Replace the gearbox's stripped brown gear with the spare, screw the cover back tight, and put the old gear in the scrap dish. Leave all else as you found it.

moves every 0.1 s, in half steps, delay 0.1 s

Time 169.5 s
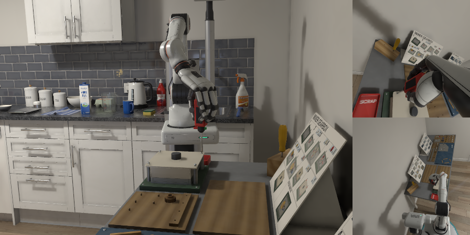C510 R523555597500600501575501434036t511539675i530592678m507600678r482589673l462622656e502457713

R498508502502494500500
R498498502502482500500
R498494502500474500500
R498490504500470500500
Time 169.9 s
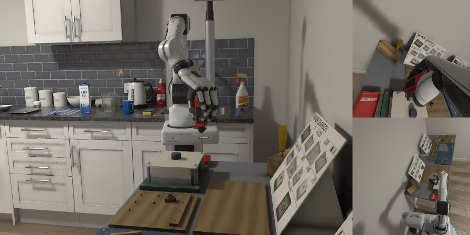C510 R523554597499600501581501442036t514538675i530593678m507599679r482589673l462622656e502458711

R494470503500476500500t508538487i499477492
R481452504500486500500
R444462514500500500500t503538487i499475492m500488496
R409484522500514500500
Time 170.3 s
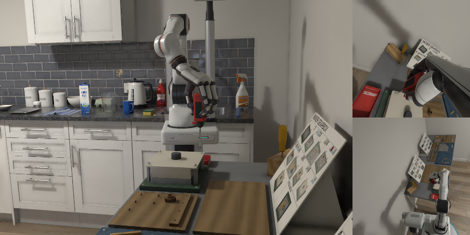C510 R520548598499600500589501455036t518539676i530594678m506598679r482589673l462622656e501458707

R390496526500522500500
R390496526502524500500t503537487m500487495
R393496524502522500500
R401498523502520502500
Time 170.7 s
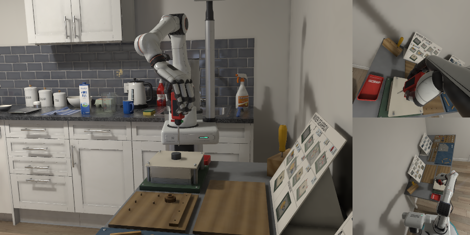C510 R497548603500600501581500442036t515539675i531594678m506599679r482589673l462622656e499457712

R422500517500516504500
R444502512500512504500
R471502507t503536487
R491500505502502502500
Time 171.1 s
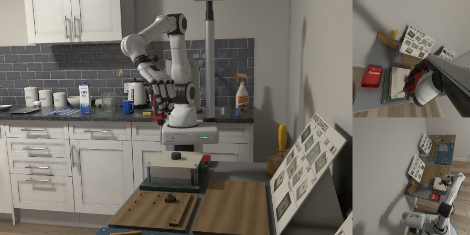C510 R482548606500600500575500433036t514539675i530593678m506599679r482589673l462622656e497457714

hold
hold
hold
hold
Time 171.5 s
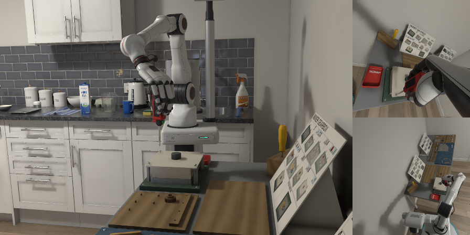C510 R481549606499600501574501433036t512539675i530593678m506600679r482589673l462622656e497457714

hold
R500504502
R500512502
R500516502
R500516502t504536488i499477492m500485495
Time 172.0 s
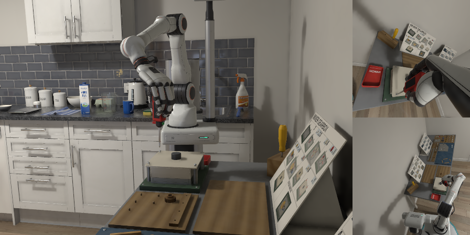C510 R481551606499600501574501433036t512539675i530593678m507600679r482589673l462622656e497457714

R500514502
R500514502
R500516502
R500522504
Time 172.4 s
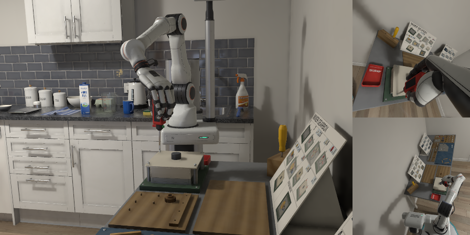C510 R481553606499600501574501433035t511540675i531593678m507600679r482589673l462622656e497457713

R500524504
Rt515537488i498478493
hold
hold
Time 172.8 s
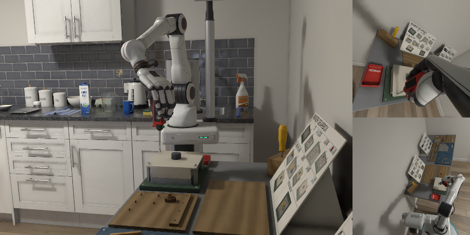C510 R482554606499600500574501433035t512540675i531593678m507600678r482589673l462622656e497457713

hold
R498518502
R498516502
hold
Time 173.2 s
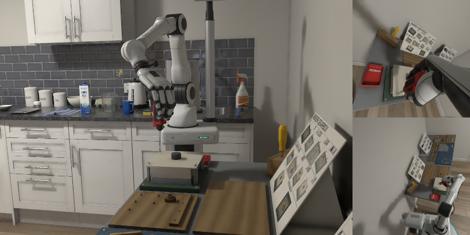C510 R481554606499600500574501433036t517540675i530594678m506599678r482589673l462622656e497457713

hold
hold
R500516504
hold
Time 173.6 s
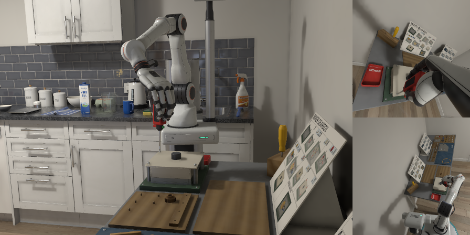C510 R481554606499600500574501433036t517540675i530594678m506599678r482589673l462622656e497457713

R500518502
hold
hold
hold
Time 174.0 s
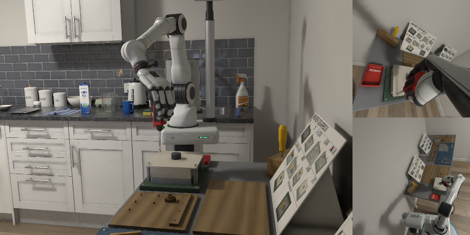C510 R482554606499600500574501433036t517540675i530594678m506599678r482589673l462623656e497457713

hold
R498518504
hold
hold
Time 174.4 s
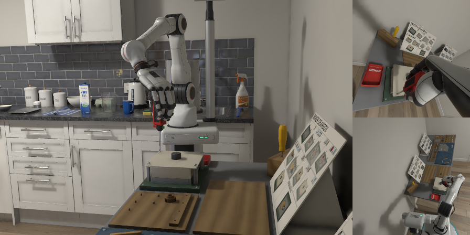C510 R481554606499600500574501433036t517540675i530594678m506599678r482589673l462623656e497457713

R500518502
hold
hold
hold
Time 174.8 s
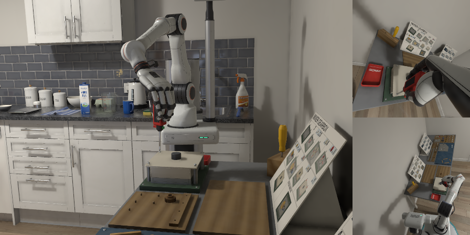C510 R481555606499600500574501433036t517540675i530594678m506599678r482589673l462623656e496457712

hold
hold
R500516504
Rt515537488i498478493m499483495
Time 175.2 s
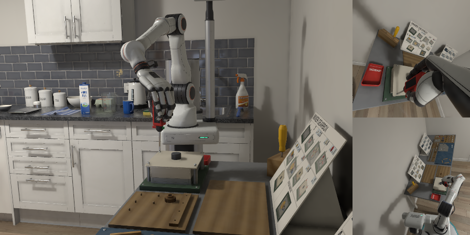C510 R481555606499600500575501434035t510540675i531592678m507601679r482589673l462623656e496458712

hold
Rt522539488i499482494
hold
Rt524539487
hold
Rt525539487i498482494
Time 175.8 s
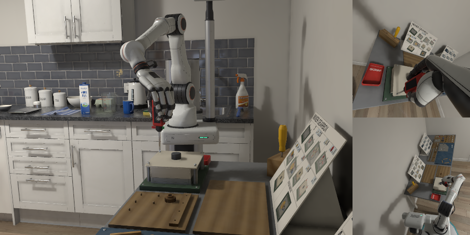C510 R481555606499600500576501435035t508539674i531590678m507600678r482589673l462623656e496458712

hold
Rt526540487
hold
Rt527540486
R502512504500500500500
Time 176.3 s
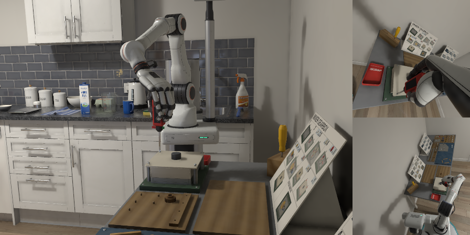C510 R481555606499600500576501435035t508539675i531590678m507600678r482589673l462623656e496458712

R500506504500492500500
R500500504502484498500t527540486
R500496504502476498500
R499494506500472498500
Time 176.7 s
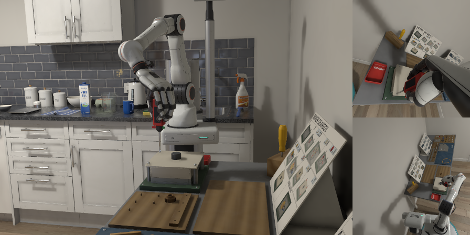C510 R481555606498600501584502445036t515538675i531592678m507599679r482589673l462623656e495458709

R499492506500472498500
R499492506500472500500i498477492m499487495
R500488504500470500500t514540485
R499474494500482498500
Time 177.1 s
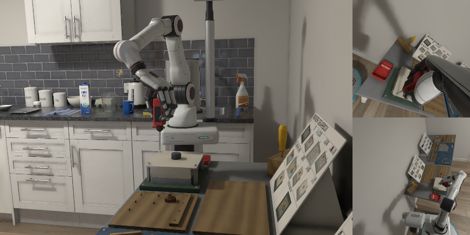C510 R480555607498600500595502468036t524539676i530596679m505597678r482589673l462623656e492460703

R495454475500500498500t508538486i499474492m500489496
R488448446500518498500t499537486m501489496
R481478421500530498500
R477502403500534498500t494536487
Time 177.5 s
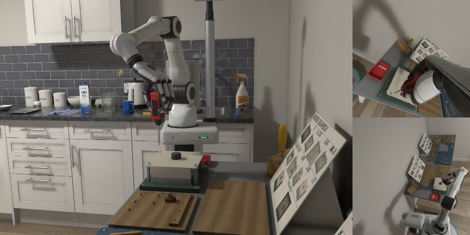C510 R479547598499600500594501465034t529540676i530597679m505595678r482589673l462623656e490462698

R477502401498534500500
R478498405496534500500
R480498411494534499500
R482502428494528499500t503536487m501487496
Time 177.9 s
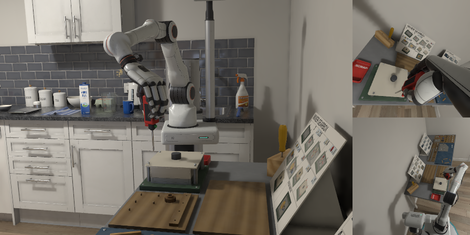C510 R474547577501600501582500443035t524540676i530597679m505597678r482589673l462623656e485468686

R486504448494520501500
R493504473494510501500
hold
hold
